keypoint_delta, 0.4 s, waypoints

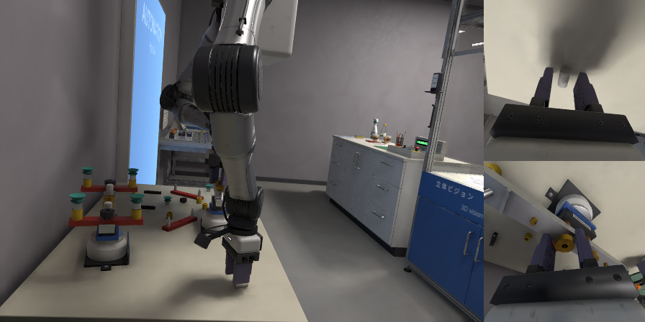R -47 285 1176, 0 100 0, 83 0 -56, 34. L 29 400 774, 0 100 0, -40 0 92, 35. Base. Camera 439, 2 18 98, 100 -10 0

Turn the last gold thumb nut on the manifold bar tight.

R500500499529499481472499519 L500500500501499500500499499
